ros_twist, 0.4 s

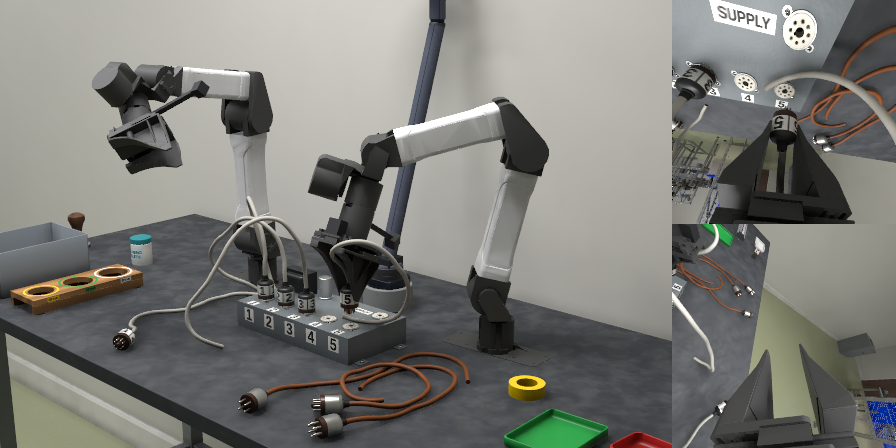R 422 -131 359, 44 78 -44, 59 11 80, 39. L 250 123 116, 43 -3 -90, 6 100 0, 31. Camera 1539 1266 692, -71 -65 -25, -67 74 -2

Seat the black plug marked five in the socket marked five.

right_twist: {linear: {x: -0.020, y: -0.120, z: -0.036}, angular: {x: -0.01, y: -0.16, z: -0.38}}
right_gripper: {position: 0.039}
left_twist: {linear: {x: -0.015, y: -0.021, z: -0.015}, angular: {x: 0.00, y: -0.01, z: 0.01}}
left_gripper: {position: 0.021}
